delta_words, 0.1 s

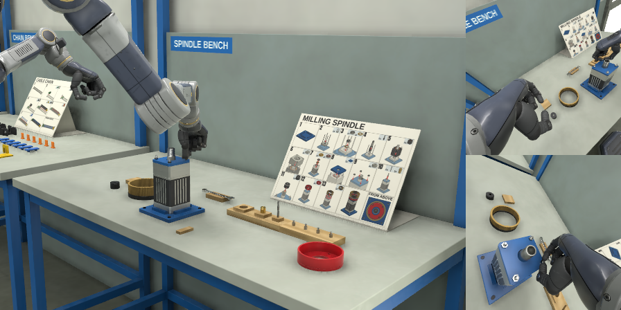R -129 372 1563, -1 100 -1, 12 1 99, 0, tips 18 36 105, 18 57 108, 7 43 65, -10 41 58, -21 41 53. L -459 230 1775, 18 94 -29, -86 1 -51, 8, tips 18 -30 106, 18 -64 108, 6 -43 74, -10 -40 66, -21 -39 59. Base. Camera 1382, 0 22 98, 100 -1 0

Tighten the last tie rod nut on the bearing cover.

R left 2 down 1 near 1 cw 23t501507497i502491495m500501498r499501499l500500499 L right 0 open 1t500500500i499500500m500500500r500500499l500500500 B500500500
